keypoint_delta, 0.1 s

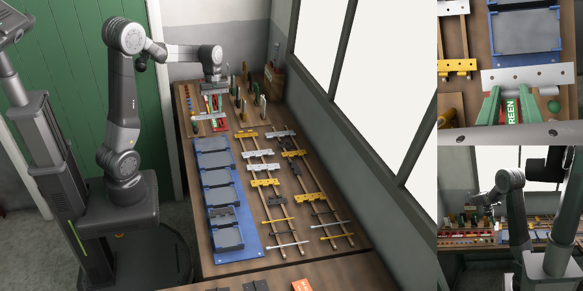R -25 762 1135, 5 97 -26, -98 0 -18, 24. Base. Camera 881, -1 64 77, 100 2 0

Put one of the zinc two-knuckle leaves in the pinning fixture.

R500525500475499496523499505 B500500500
